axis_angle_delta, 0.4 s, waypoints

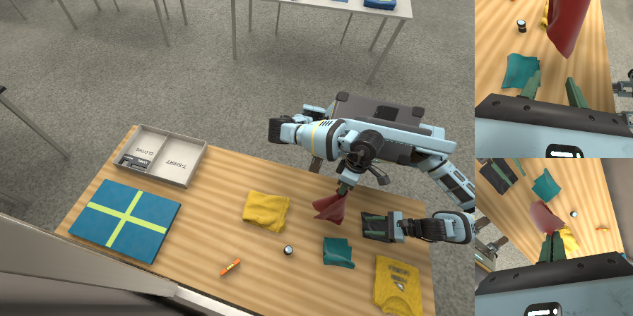R 474 -101 394, 20 4 -98, 93 -31 18, 2. L 466 86 154, 1 -79 -62, -100 -2 0, 49. Base. Camera 908 -321 1136, -51 -19 -84, -32 95 -2

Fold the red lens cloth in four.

right position: 0.7 0.1 0.0; rotation: 0.31 0.06 -0.95 17.4; gripper: 0.0
left position: -0.3 -0.1 0.0; rotation: -0.41 -0.01 0.91 1.4
base: 0.0 0.0 0.0
